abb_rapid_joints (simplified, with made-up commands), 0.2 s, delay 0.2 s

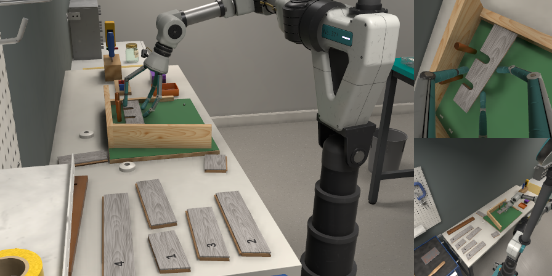R joints 81 108 -93 105 -95 53 9, 406 -586 39, 41 -7 -91, -90 15 -42, 74, tips 0 -45 199, 37 21 199, -37 21 199. Torso joints 418. Base. Camera 783 961 614, -35 -85 -40, -93 37 1
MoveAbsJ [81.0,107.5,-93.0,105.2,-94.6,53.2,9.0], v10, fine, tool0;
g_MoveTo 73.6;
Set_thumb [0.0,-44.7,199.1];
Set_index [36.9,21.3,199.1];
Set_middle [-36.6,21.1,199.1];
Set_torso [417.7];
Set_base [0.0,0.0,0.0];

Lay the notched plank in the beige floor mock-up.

MoveAbsJ [81.8,113.3,-100.1,110.3,-101.7,32.1,12.4], v150, fine, tool0;
g_MoveTo 67.0;
Set_thumb [0.0,-40.0,199.5];
Set_index [34.8,19.8,199.5];
Set_middle [-35.1,20.5,199.6];
Set_base [-0.1,0.0,0.0];
